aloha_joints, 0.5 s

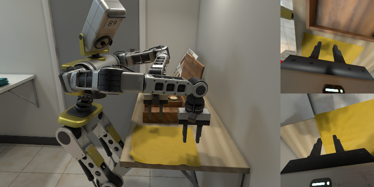R joints 104 29 -113 64 -72 82 107, 566 -224 885, -1 0 -100, -97 -24 1, 37. L joints 102 1 -100 89 102 -81 11, 384 -71 881, 0 0 -100, 96 27 0, 38. Torso joints 321. Base. Camera 599 -903 1311, -31 89 -34, 95 33 -1
[1.780, 0.026, -1.746, 1.555, 1.782, -1.412, 0.193, 0.35, 1.813, 0.514, -1.971, 1.114, -1.252, 1.428, 1.861, 0.34, 0.321, 0.000, 0.000, 0.000]

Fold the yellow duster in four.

[1.699, -0.053, -1.726, 0.999, 1.782, -1.509, -0.233, 0.35, 1.728, 0.431, -1.959, 0.749, -1.233, 1.489, 1.599, 0.34, 0.321, 0.000, 0.000, 0.000]
